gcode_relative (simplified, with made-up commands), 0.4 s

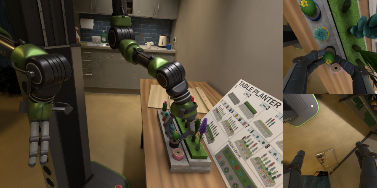R 137 -267 119, 7 -35 -93, 89 -40 22, 126, tips 0 -75 146, 12 74 147, -12 74 147. L 470 47 83, -7 0 -100, 100 2 -7, 19, tips 0 18 144, 12 -18 146, -12 -18 146. Base. Camera 542 -451 453, -38 83 -40, 89 44 6

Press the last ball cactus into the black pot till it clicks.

T2 G91 G1 X0.5 Y0.4 Z-9.9 A0.0 B0.0 C0.0 S4.3
